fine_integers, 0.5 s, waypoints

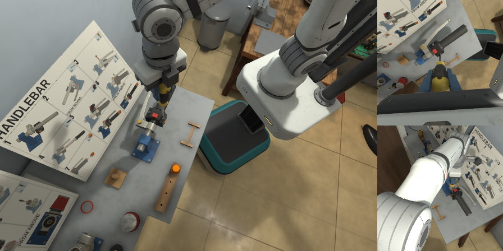R 542 -73 278, -2 7 -100, -99 -14 1, 31. Camera 685 174 745, -30 -26 -92, -85 52 13
54182,-7289,27844,-23366,20395,975,3121

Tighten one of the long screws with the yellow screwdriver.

54199,-7316,27370,-12774,28145,604,0
